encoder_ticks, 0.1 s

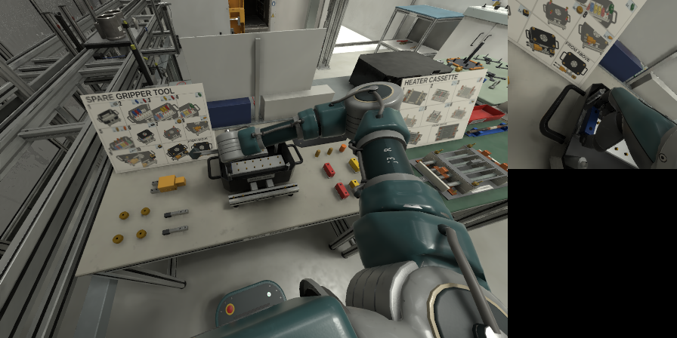R joints 93 35 -111 110 45 -69 96, 555 -53 912, 1 1 -100, 99 -10 1, 33, tips 15 13 124, 14 77 125, 6 45 63, -10 43 56, -22 41 51. Torso joints 708. Base. Head -17 52. Camera 124 -25 1423, 59 -18 -79, -29 -96 0
3101,2446,781,3297,2559,1266,3137,33,15,13,124,14,77,125,6,45,63,-10,43,56,-22,41,51,708,0,0,2048,1856,2640

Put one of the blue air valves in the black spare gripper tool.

3083,2440,775,3284,2546,1274,3141,19,18,47,116,19,45,116,6,45,63,-10,43,56,-21,40,52,708,0,0,2048,1856,2640
